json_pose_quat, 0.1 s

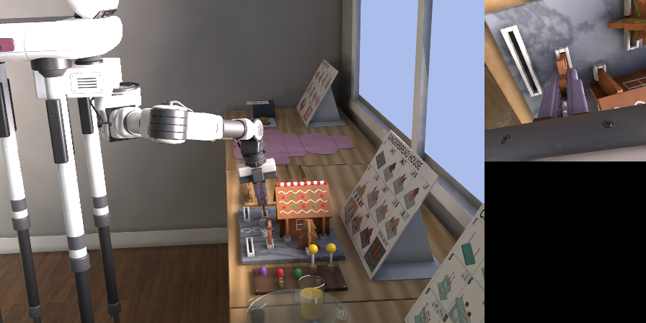R 648 -21 868, 14 1 -99, 99 2 14, 6. Base. Camera 589 -1731 1529, 0 95 -30, 100 -1 -4
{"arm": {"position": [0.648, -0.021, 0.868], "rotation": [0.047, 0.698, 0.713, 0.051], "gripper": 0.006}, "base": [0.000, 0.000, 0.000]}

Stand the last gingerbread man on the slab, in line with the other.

{"arm": {"position": [0.649, -0.021, 0.866], "rotation": [0.035, 0.701, 0.712, 0.041], "gripper": 0.004}}
